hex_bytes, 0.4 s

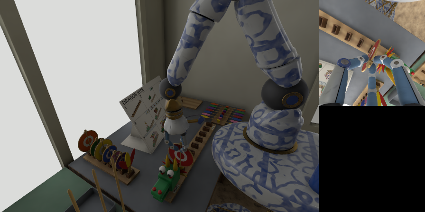R 64 450 505, 15 99 1, -54 8 -84, 14, tips 0 -18 147, 12 7 146, -11 7 146. Base. Camera 592, -2 46 89, 100 4 0

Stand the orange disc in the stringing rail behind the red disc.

80E7F8795800800800D9180081380380F7FB80B7F67FF80E800800800
